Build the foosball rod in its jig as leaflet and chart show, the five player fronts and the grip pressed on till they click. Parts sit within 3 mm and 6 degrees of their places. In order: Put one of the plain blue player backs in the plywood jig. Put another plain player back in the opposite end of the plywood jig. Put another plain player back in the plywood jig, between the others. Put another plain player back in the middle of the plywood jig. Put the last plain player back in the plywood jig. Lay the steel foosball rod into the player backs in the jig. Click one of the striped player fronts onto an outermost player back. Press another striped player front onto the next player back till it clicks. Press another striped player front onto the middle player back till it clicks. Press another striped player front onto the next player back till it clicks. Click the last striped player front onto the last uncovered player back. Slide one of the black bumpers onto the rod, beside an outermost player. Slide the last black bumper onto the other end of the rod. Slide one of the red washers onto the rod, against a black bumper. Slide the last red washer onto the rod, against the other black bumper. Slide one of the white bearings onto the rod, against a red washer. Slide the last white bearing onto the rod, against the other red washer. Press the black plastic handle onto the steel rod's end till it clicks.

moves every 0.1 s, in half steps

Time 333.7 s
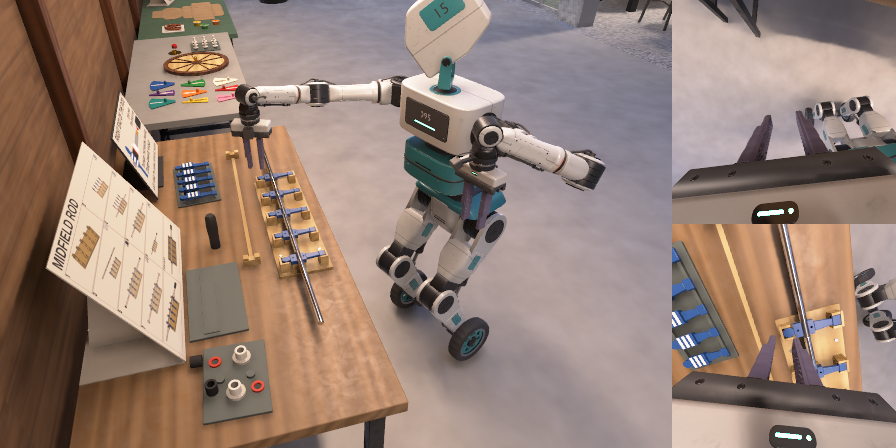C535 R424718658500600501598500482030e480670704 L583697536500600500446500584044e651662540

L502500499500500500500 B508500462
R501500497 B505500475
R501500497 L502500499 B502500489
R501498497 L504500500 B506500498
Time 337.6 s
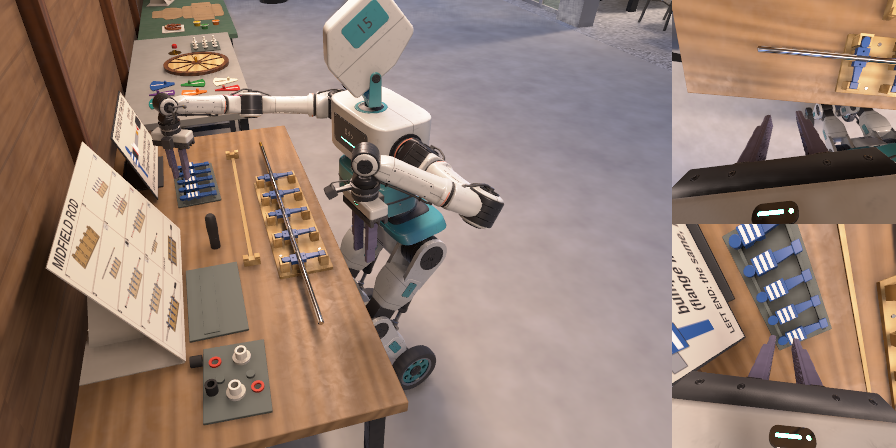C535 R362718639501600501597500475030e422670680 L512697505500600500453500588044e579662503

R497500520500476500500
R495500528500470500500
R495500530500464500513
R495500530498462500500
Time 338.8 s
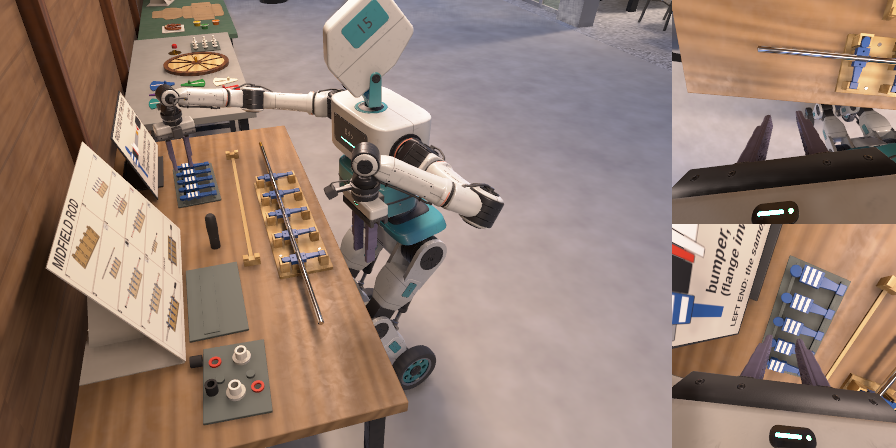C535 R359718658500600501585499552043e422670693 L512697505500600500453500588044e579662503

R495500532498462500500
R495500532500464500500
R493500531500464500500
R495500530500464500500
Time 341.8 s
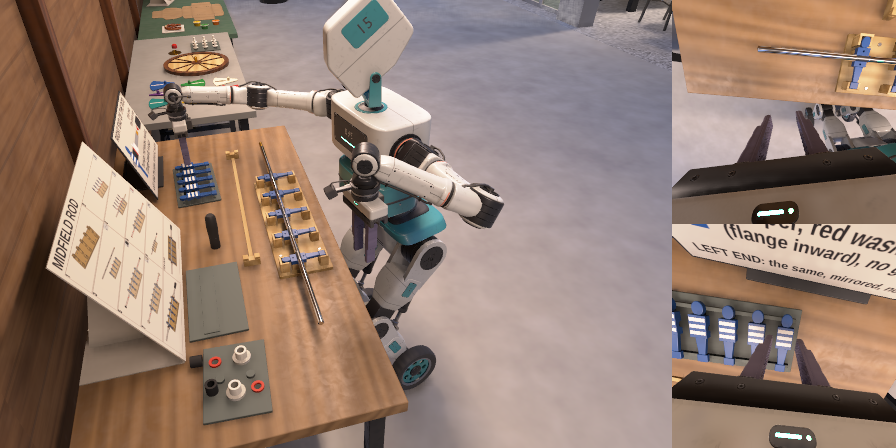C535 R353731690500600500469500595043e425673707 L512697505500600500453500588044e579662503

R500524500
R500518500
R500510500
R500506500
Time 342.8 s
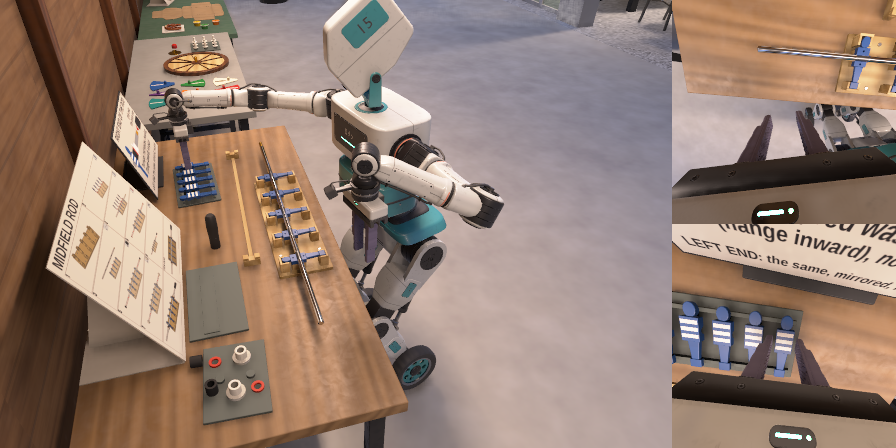C535 R353735690500600500470501595032e425675707 L512697505500600500453500588044e579662503

R500500500500500500460
R500500500500500500490
R500500500500500500490
R500500500500500500490
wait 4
R500466500
R502434498
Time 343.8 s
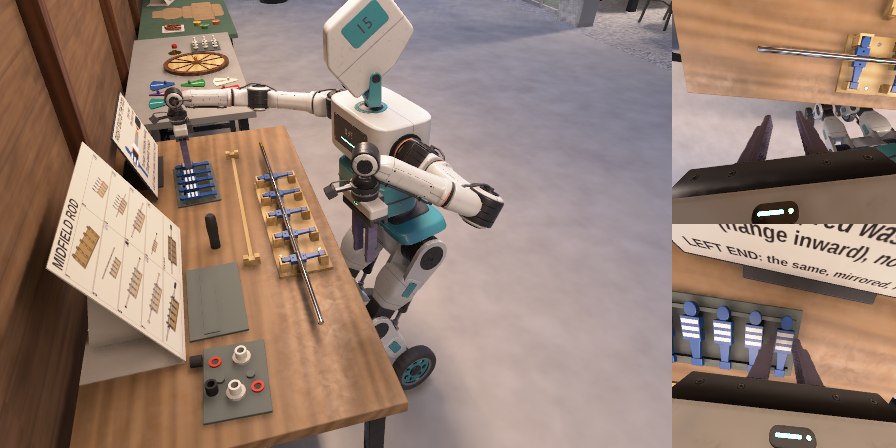C535 R353732690500600500470501595031e425674707 L512697505501600500453500588044e579662503

R522420492
R543426485
R565454477
R582484470500502498500
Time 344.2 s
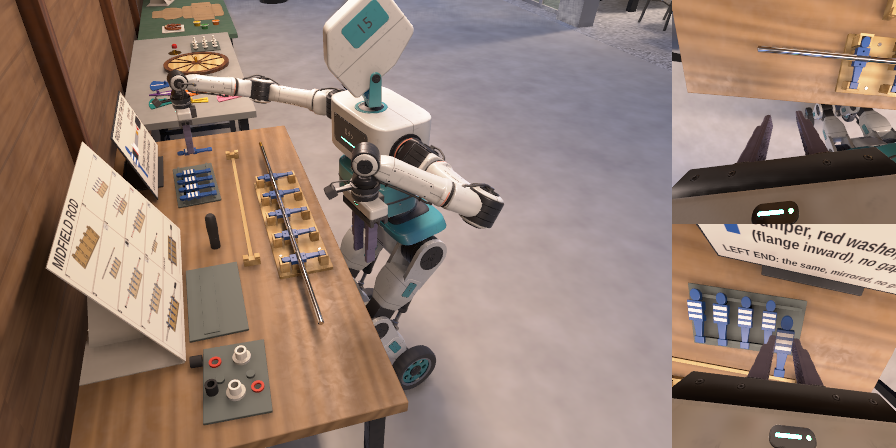C535 R361717687499600500469500595031e428670715 L512697505500600500453500588044e579662503

R595500466
R602500463499502496500
R604500461499502496500
R604502461
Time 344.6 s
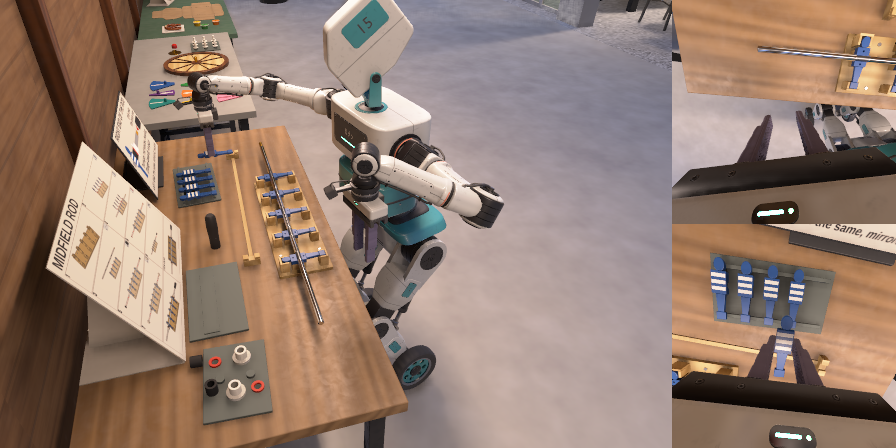C535 R383716679499600501471499596031e435673727 L512697505501600500453500588044e579662503

R602502461498502498500
R602500461
R602500461499502496500
R602500461499504496500
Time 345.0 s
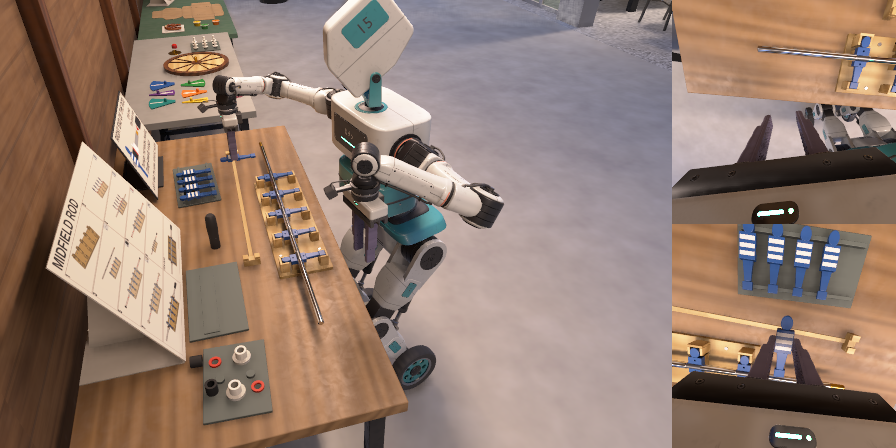C535 R405716670499600500472500596031e440673733 L512697505501600500453500588044e579662503

R602500461
R604502461
R600504461
R592508463500502498500e485496483
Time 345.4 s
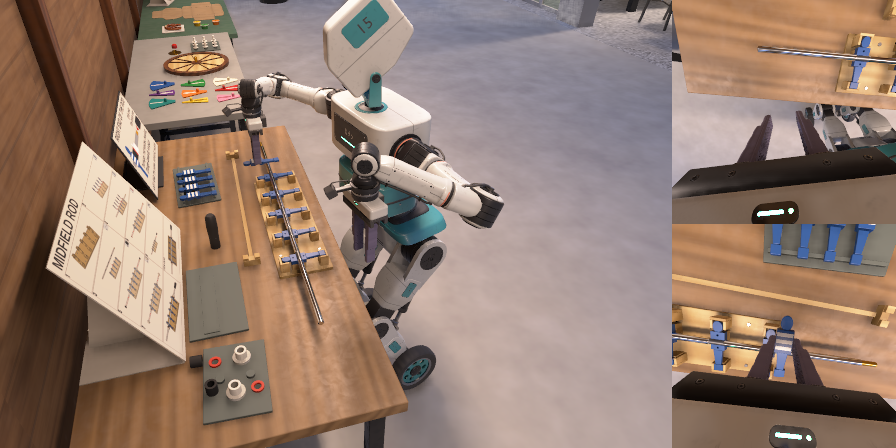C535 R427717662499600500473500596031e439673732 L512697505501600500453500588044e579662503

R565522475e490498488
R535536486
R513528494
R504510499498500498500
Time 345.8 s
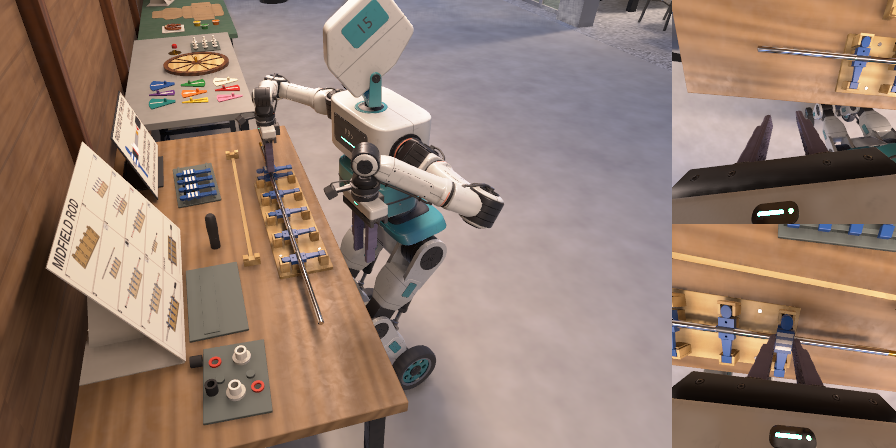C535 R436722659500600500474499597031e438674731 L512697505501600500453500588044e579662503

R502502498
hold
hold
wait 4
R500506502
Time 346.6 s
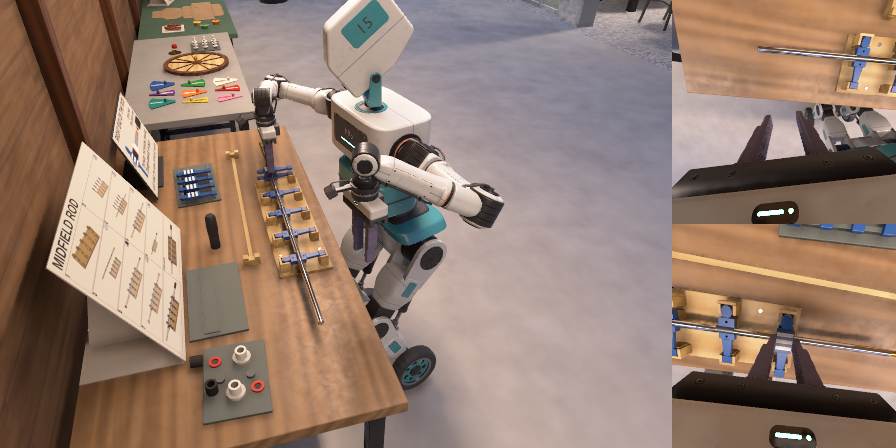C535 R436722658500600500474500597031e438674731 L512697505500600500453500588044e579662503

R502512502500502500500
R502514502
R500510500
R500510500
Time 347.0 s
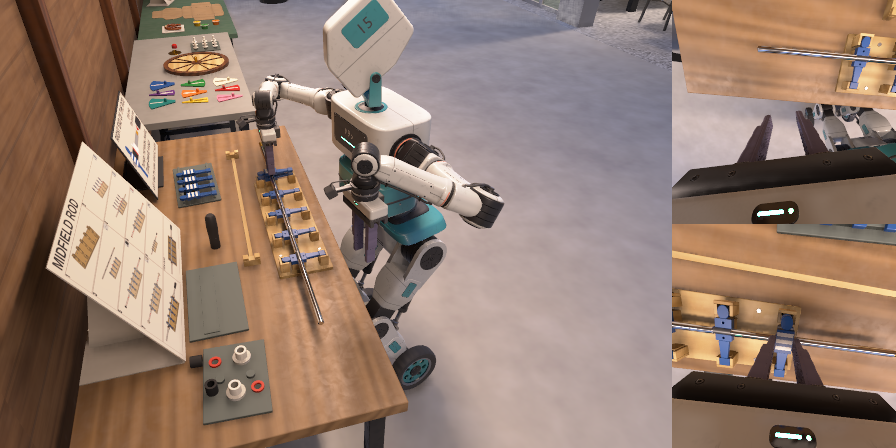C535 R437725659500600500475500597031e439675732 L512697505500600500453500588044e579662503

R500514500
R500516500
R500514500
R500520500
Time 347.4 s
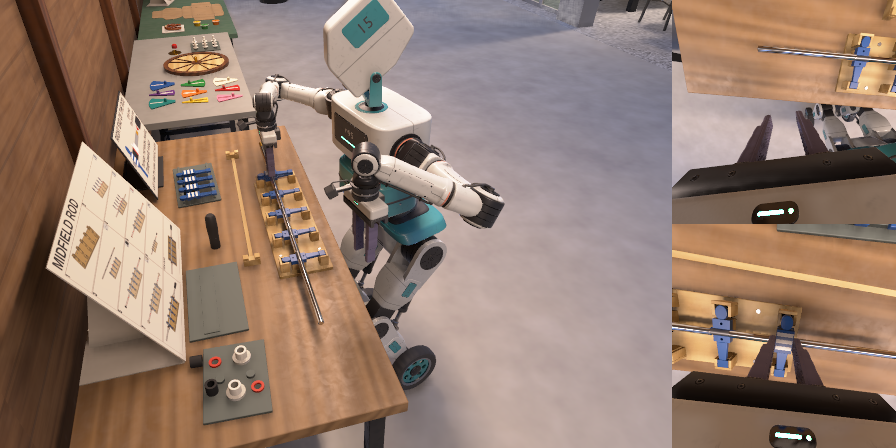C535 R437727659500600500475500597031e439675732 L512697505500600500453500588044e579662503

R500524500
R500524500
hold
R502514500
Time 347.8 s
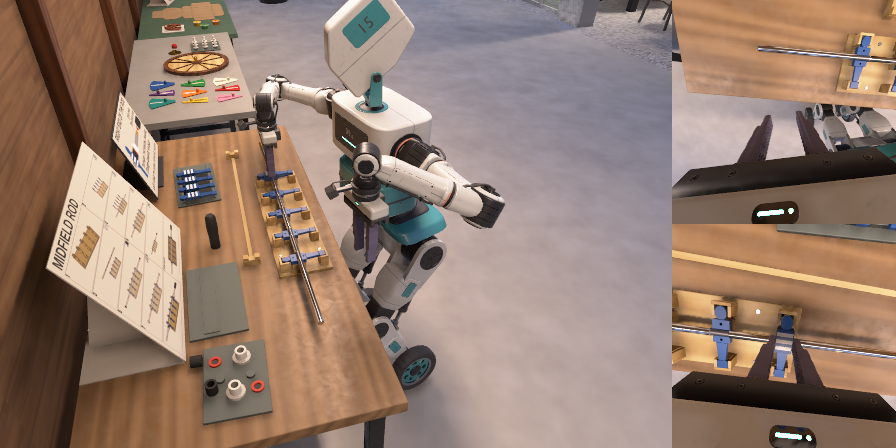C535 R436727659500600500475500597031e439675732 L512697505500600500453500588044e579662503

R502506500
R502498500
R502494500
R500492500
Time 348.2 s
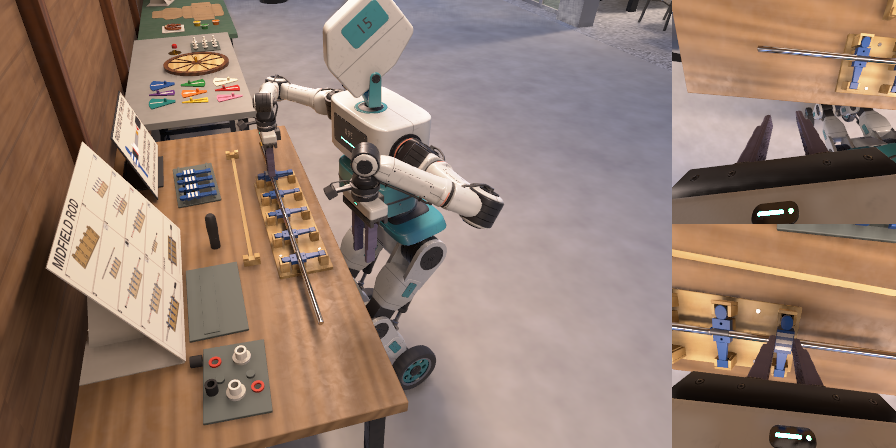C535 R437727659500600500475500597031e439676732 L512697505501600500453500588044e579662503

hold
hold
hold
R500502500
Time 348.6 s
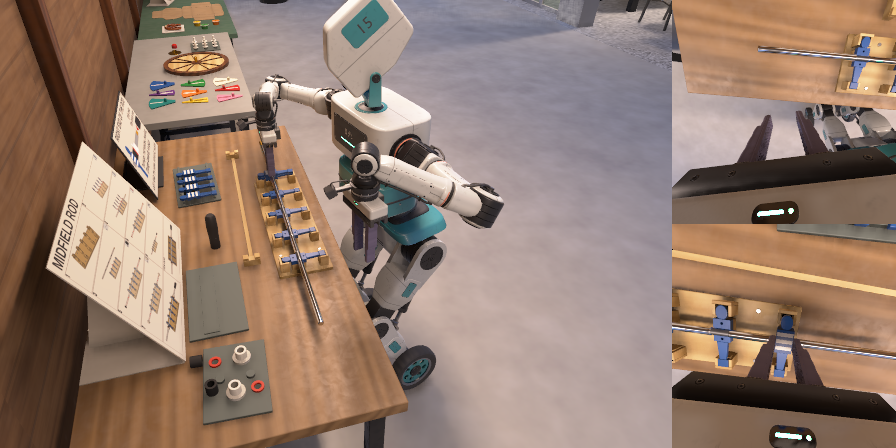C535 R437726659500600500475500597031e439675732 L512697505500600500453500588044e579662503

R500506500500500500513
hold
hold
hold
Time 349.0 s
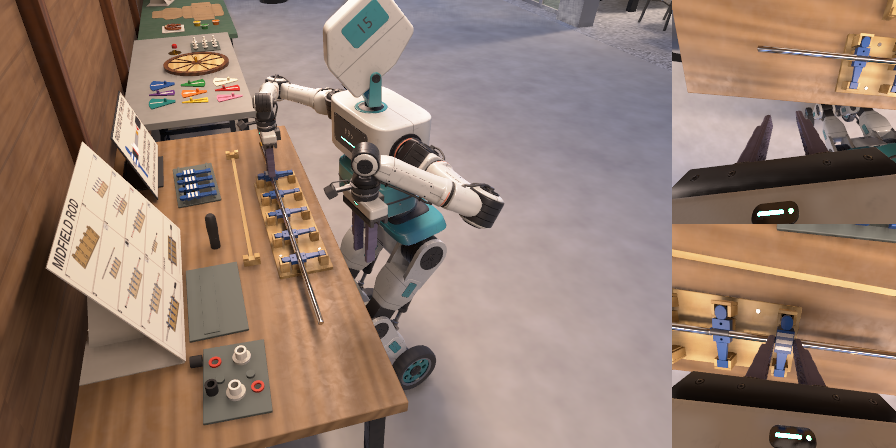C535 R437727659500600500475500597044e439675732 L512697505500600500453500588044e579662503

hold
hold
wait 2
R498468500
R490438496
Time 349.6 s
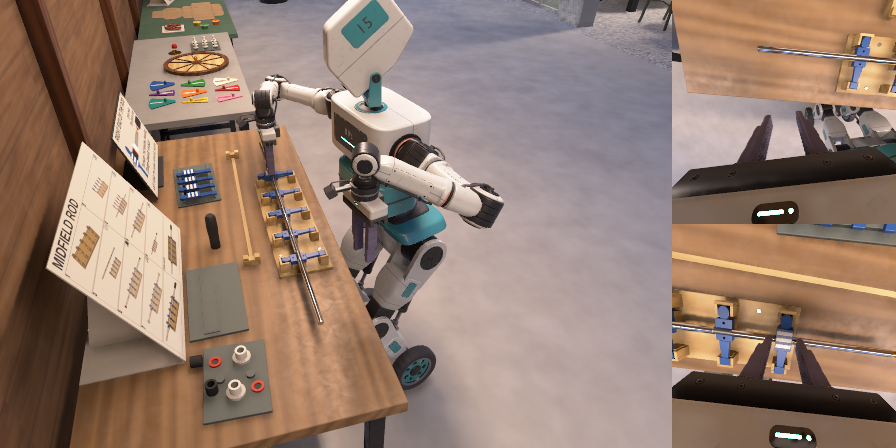C535 R436722659500600500475500597044e439675732 L512697505500600500453500588044e579662503

R460442487500498500500
R427464475
R410486470500498500500e472486461 Le500502500
R402500467e476484461
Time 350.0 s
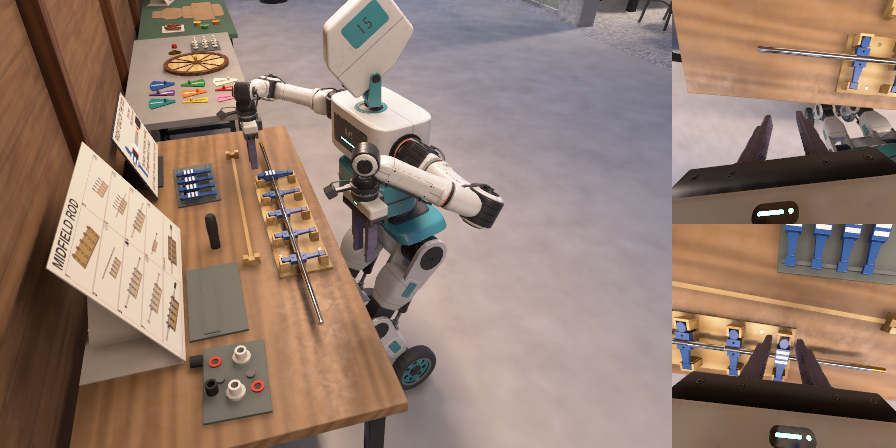C535 R420715653501600500474500597044e433672724 L512697505500600500453500588044e579662503

R398504466500496502500e474490453
R398506466e474496451
R398508466500498502500e478484452
R396508468499498504500e476480441
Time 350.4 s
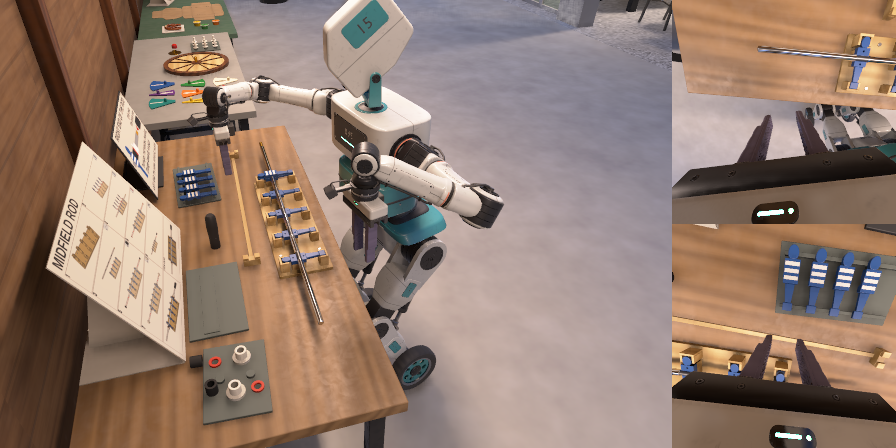C535 R398716646502600500472500596044e428669713 L512697505500600500453500588044e579662503

R396506468499498504500e477486435
R398510466499496504500e476494425
R402514467e479498421
R411522472499498504500e486498429
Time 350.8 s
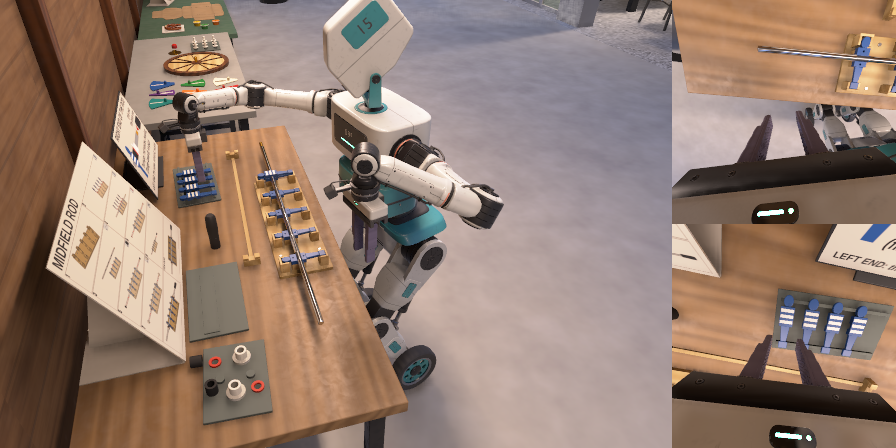C535 R376718639502600500470501595044e423668697 L512697505500600500453500588044e579662503

R440536482
R471544491
R488532498
hold
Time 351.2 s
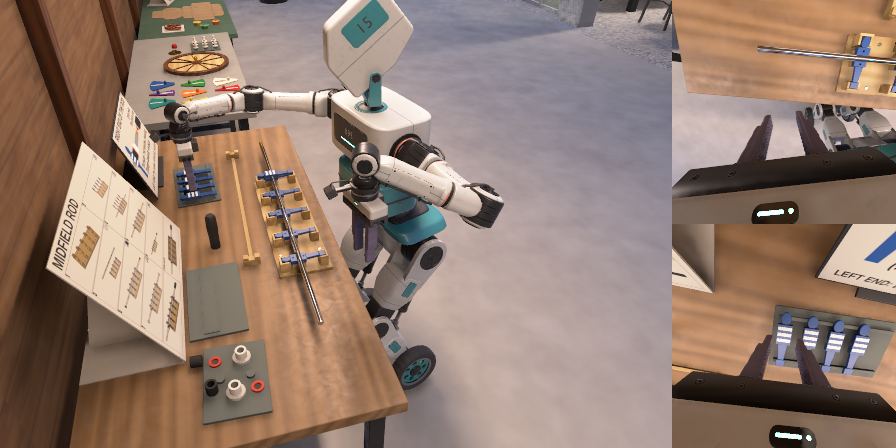C535 R370725637500600500470500595044e422670690 L512697505501600500453500588044e579662503

hold
hold
hold
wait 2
R500514498
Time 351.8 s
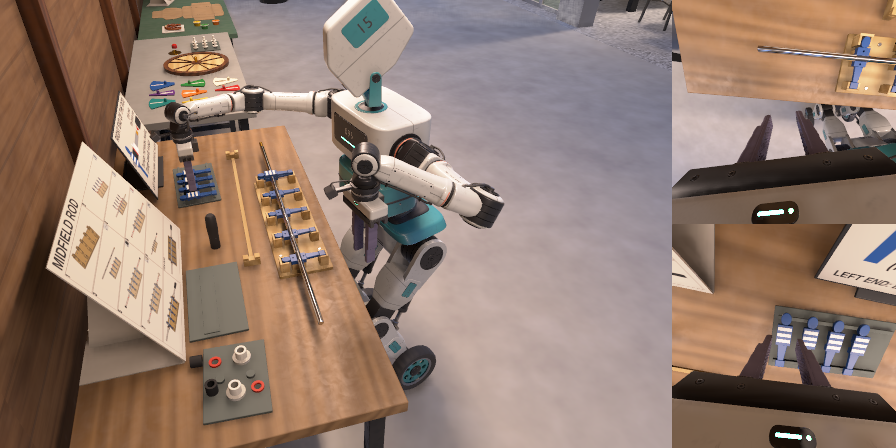C535 R370725637500600500470500595044e422670691 L512697505500600500453500588044e579662503

R500528498502498500500
R500532500
R498530500500500500500
R500524500
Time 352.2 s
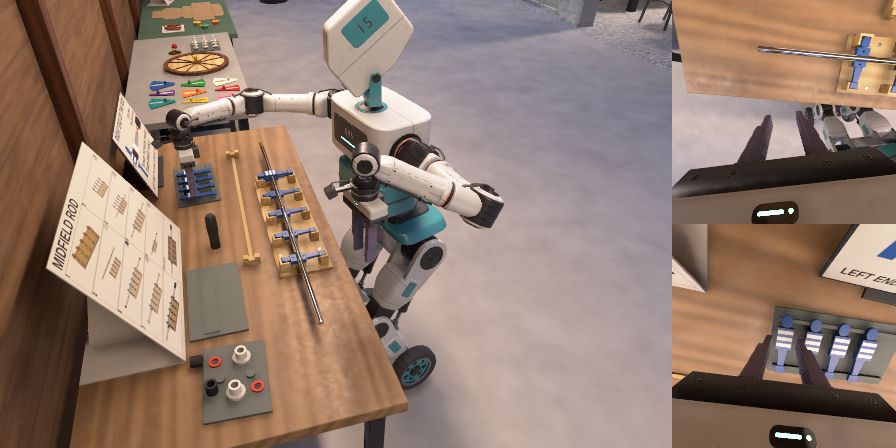C535 R370732637500600501469499595044e422672691 L512697505500600500453500588044e579662503

R500518500
R500510500
R500506500
hold
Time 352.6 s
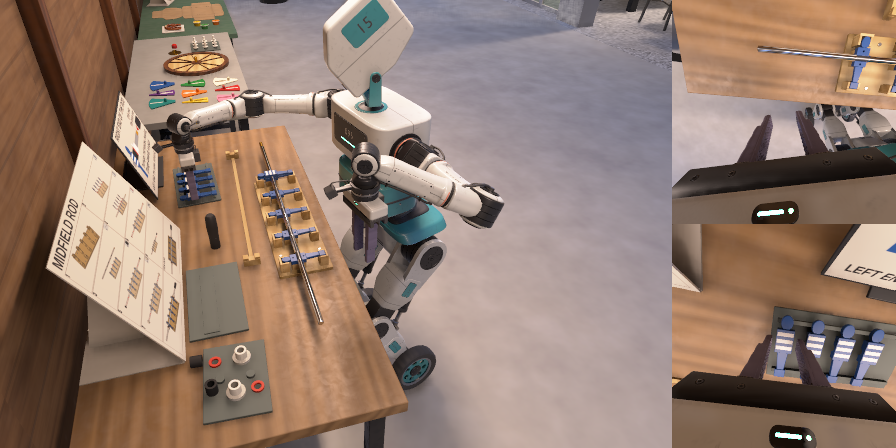C535 R370735637500600500469500595044e422674691 L512697505500600500453500588044e579662503

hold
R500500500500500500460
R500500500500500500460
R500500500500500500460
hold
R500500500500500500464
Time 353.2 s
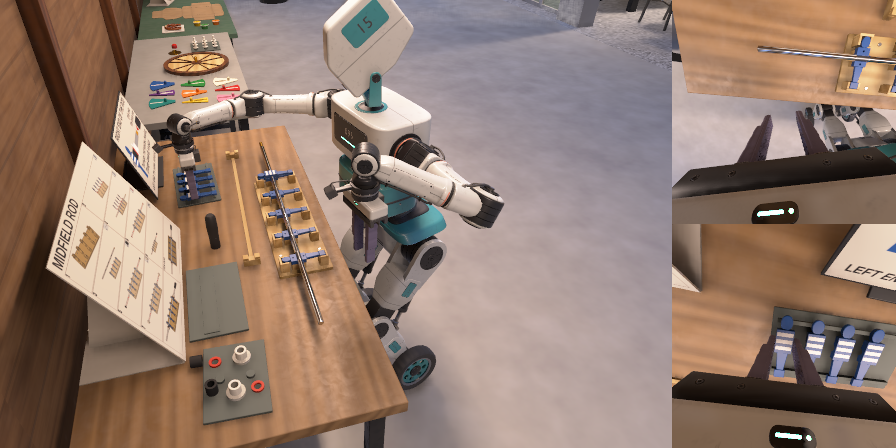C535 R370735637500600500469500595031e422674691 L512697505500600500453500588044e579662503

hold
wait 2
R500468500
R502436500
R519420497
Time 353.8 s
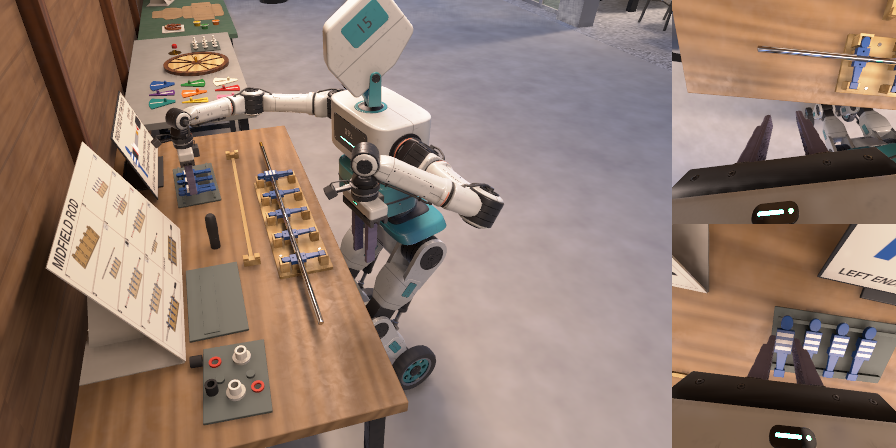C535 R370728637500600500469500595031e422671691 L512697505501600500453500588044e579662503

R541424497
R570452494500502498500
R595482492
R605498492500502498500
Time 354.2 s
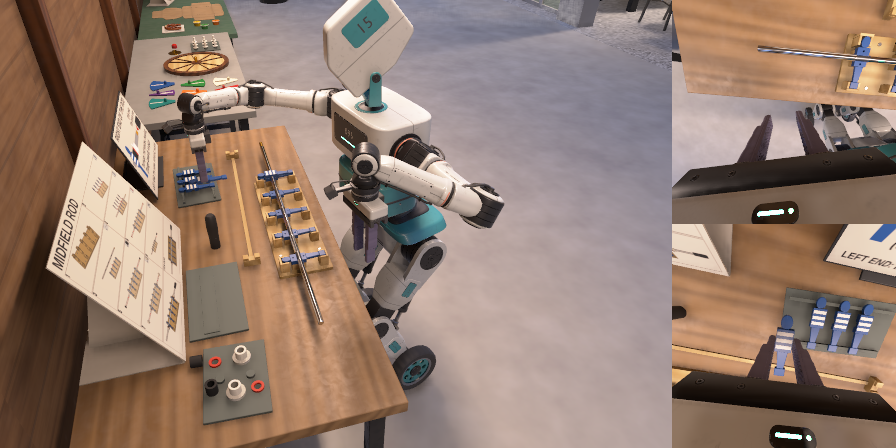C535 R385717635499600500470500595031e423667698 L512697505501600500453500588044e579662503

R605500492
R605502490501502496500
R605502490501504496500
R605502490
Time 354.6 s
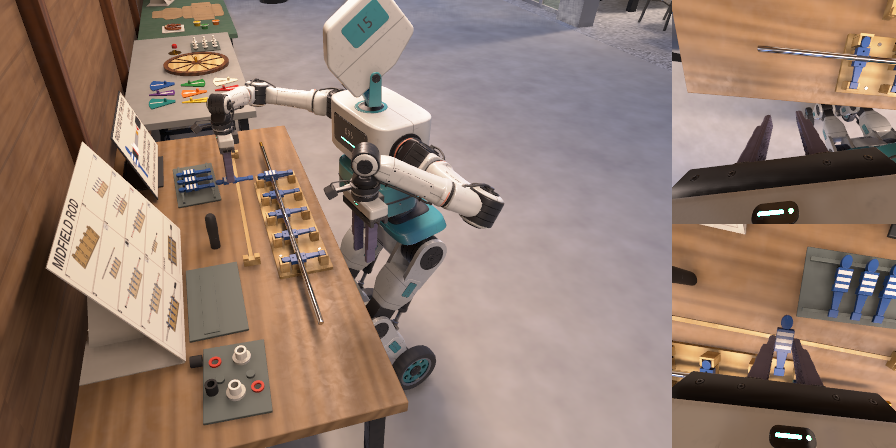C535 R408717633499600501472499596031e424669704 L512697505501600500453500588044e579662503

R607500490e504482511
R607500490500502498500e503472505
R605500490e499482494
R599506489501502496500
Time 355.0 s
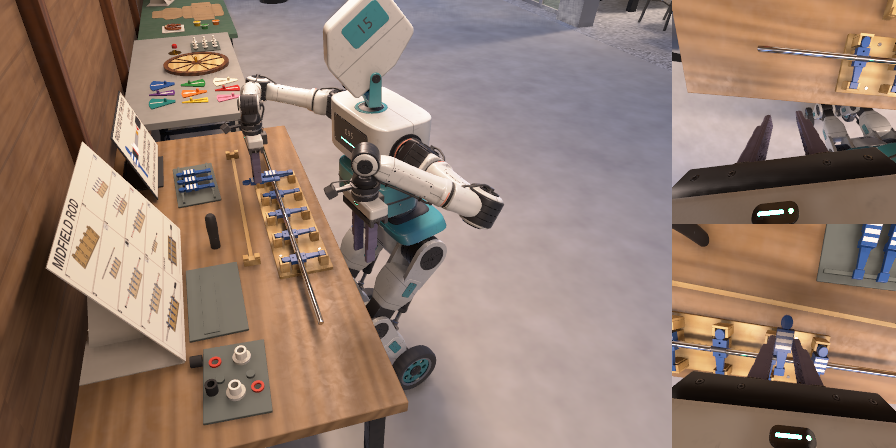C535 R431717631499600501473499596031e425665704 L512697505500600500453500588044e579662503

R589512491
R560526494498502498500
R529534497
R511524498
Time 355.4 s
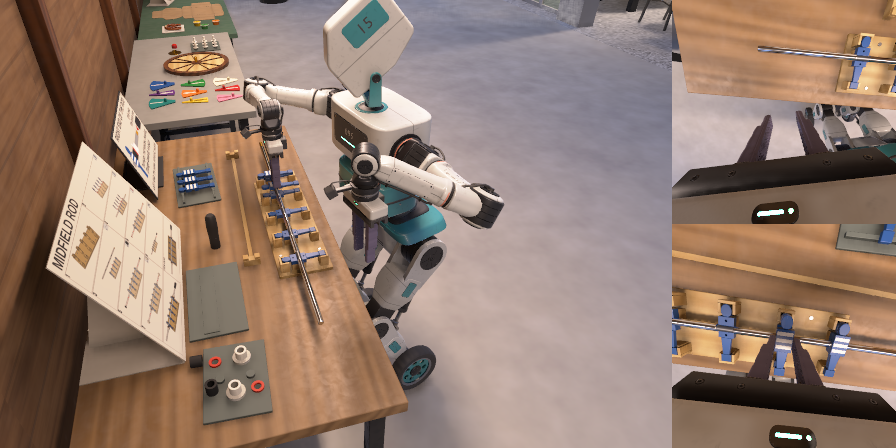C535 R444722630500600500474500597031e424666701 L512697505500600500453500588044e579662503

hold
hold
hold
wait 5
R500504500500500498500
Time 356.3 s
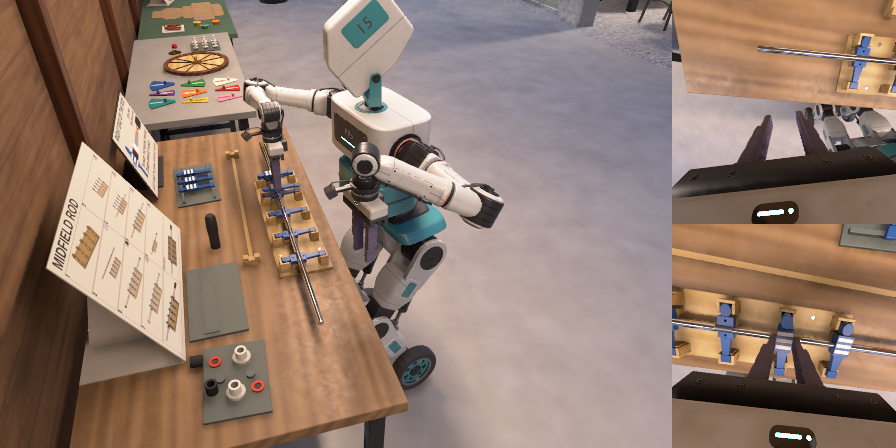C535 R445723630500600500474500597031e424667701 L512697505500600500453500588044e579662503

R498506500
R498508500
R500510498
R500512500
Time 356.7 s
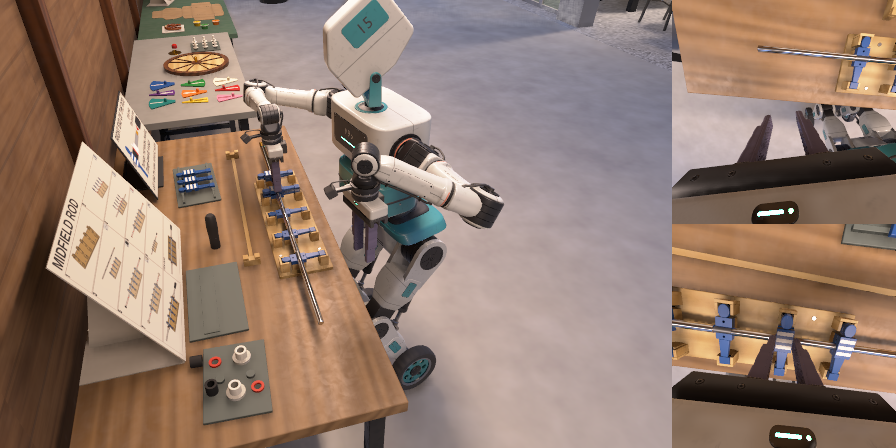C535 R444725630501600500474500597031e424668701 L512697505500600500453500588044e579662503

R500514500
R500516500
R500514500
R500520500
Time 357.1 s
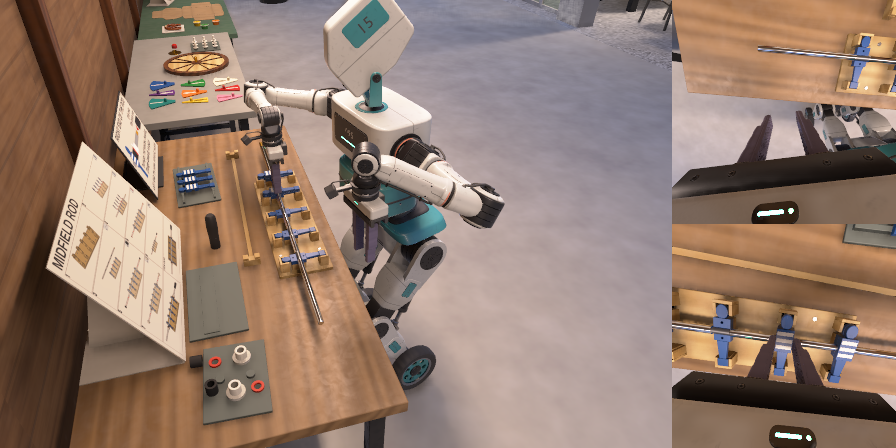C535 R444726630500600500474500597031e424669701 L512697505500600500453500588044e579662503

R500526500
hold
hold
R500512500
R500504500
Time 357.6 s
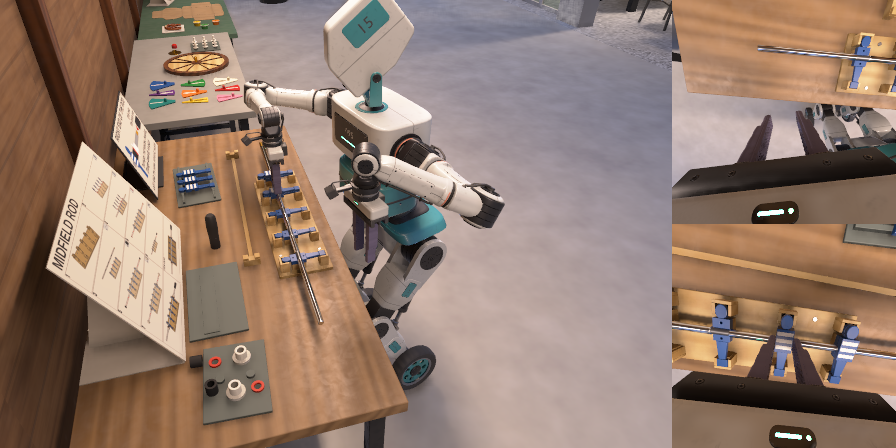C535 R444727630500600500474500597031e424669701 L512697505500600500453500588044e579662503

R500496500
R500492500
R500490500
hold
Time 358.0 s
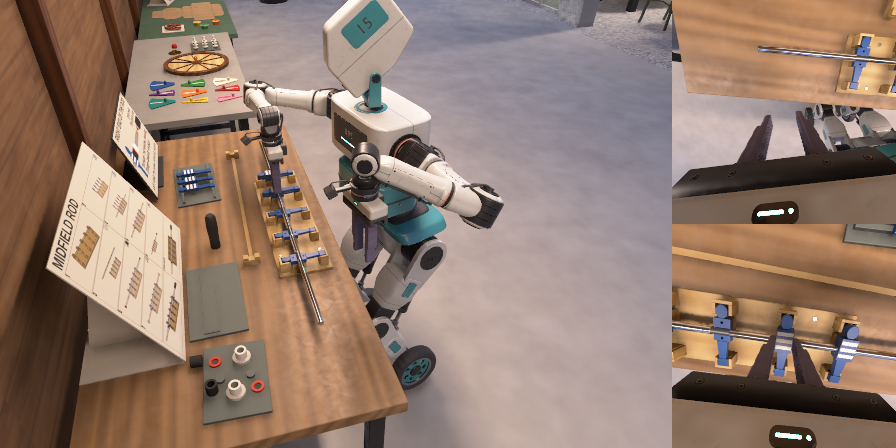C535 R444726630501600500474500597031e424669701 L512697505500600500453500588044e579662503

hold
hold
R500502500
R500504500500502500513
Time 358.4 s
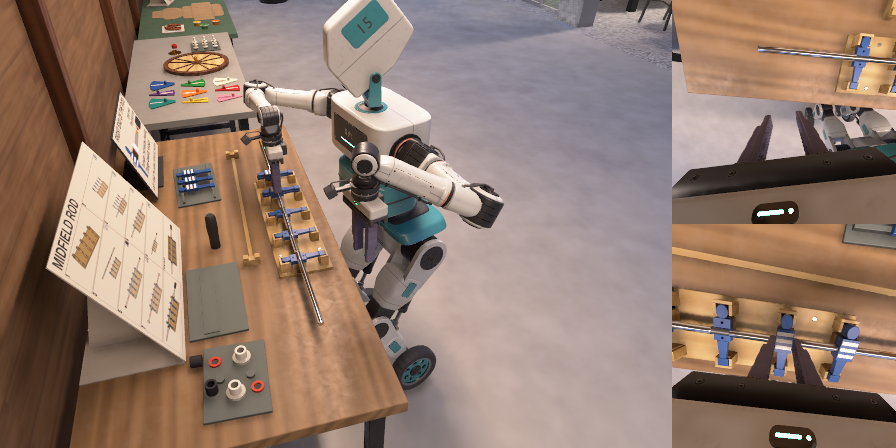C535 R444726630501600500474500597031e424669701 L512697505500600500453500588044e579662503

R500502500
hold
hold
hold
hold
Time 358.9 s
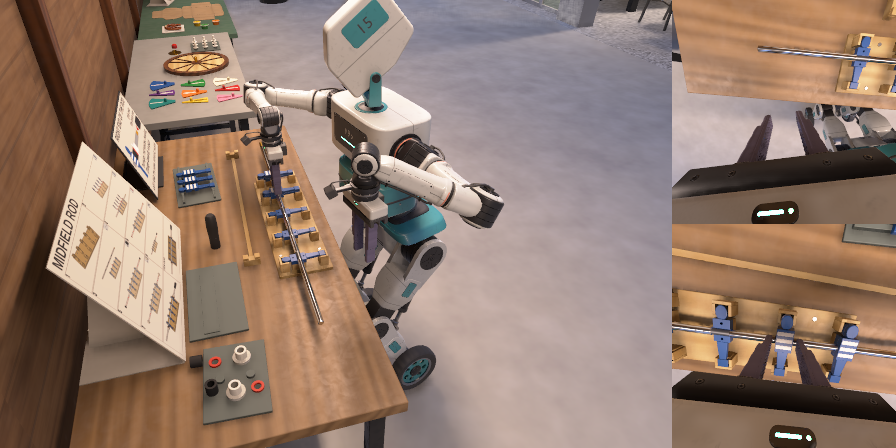C535 R444726630501600500475500597044e424669701 L512697505500600500453500588044e579662503

R500470500
R491440503
R459442511500498500500
R428462520
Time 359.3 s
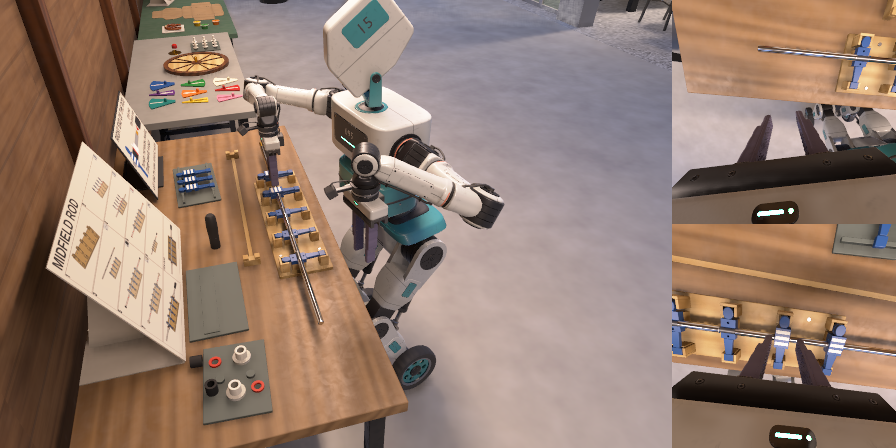C535 R440717631501600500474500597044e424665703 L512697505500600500453500588044e579662503

R406484524500498500500
R400500525e509500528
R398508527502498500500
R396508527500498502500
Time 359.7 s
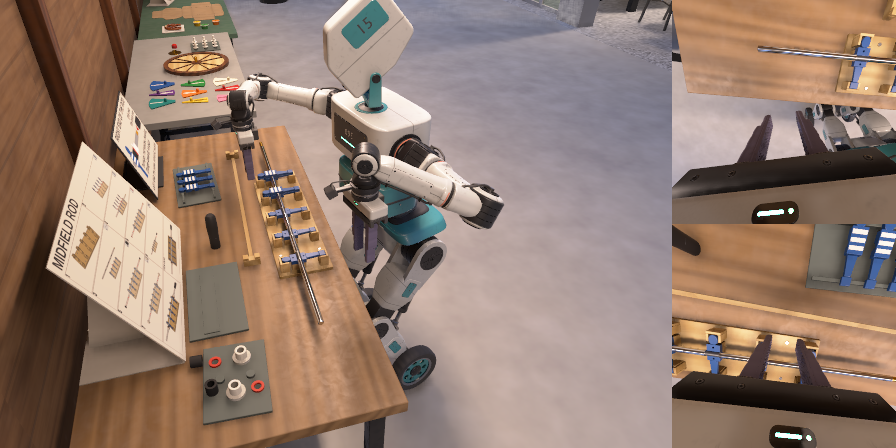C535 R419715636502600501473500596044e426665709 L512697505500600500453500588044e579662503

R398508527500498502500
R398506527500498502500
R398506525502496502500
R396508525
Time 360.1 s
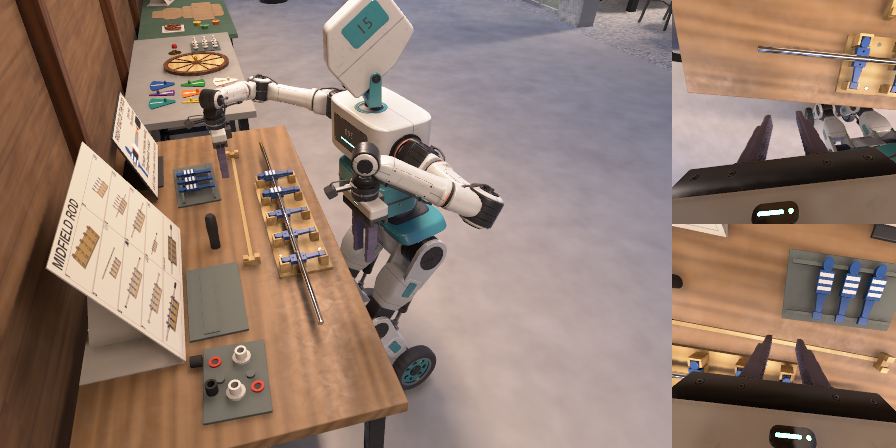C535 R396716642502600500471500596044e426667708 L512697505500600500453500588044e579662503

R396508525499498504500
R398508525499498504500
R403514524
R411524521
